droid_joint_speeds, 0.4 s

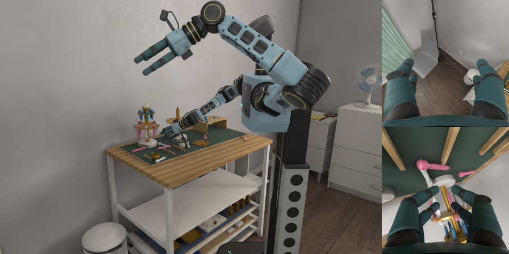R joints 28 71 -60 116 0 -59 24, 525 -366 95, 77 -28 -57, 52 80 31, 21, tips 19 -19 131, 19 19 131, -19 19 131, -19 -19 131. L joints 26 105 15 105 -81 70 -70, 484 429 567, 84 0 -54, 0 -100 0, 112, tips 19 66 131, 19 -66 131, -19 -66 131, -19 66 131. Torso joints 736. Base. Camera 357 1202 606, 1 -96 -28, -100 -1 0

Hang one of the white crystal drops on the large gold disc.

[0.17, -0.32, 0.02, -0.42, 0.18, -0.45, -0.13, 0.81, 0.000, 0.000, 0.000, 0.000, 0.000, 0.000, 0.000, 0.000, 0.000, 0.000, 0.000, 0.000, 0.02, -0.01, 0.00, 0.01, 0.00, 0.01, 0.00, 0.00, 0.000, 0.000, 0.000, 0.000, 0.000, 0.000, 0.000, 0.000, 0.000, 0.000, 0.000, 0.000, 0.000, 0.000, 0.000, 0.000]
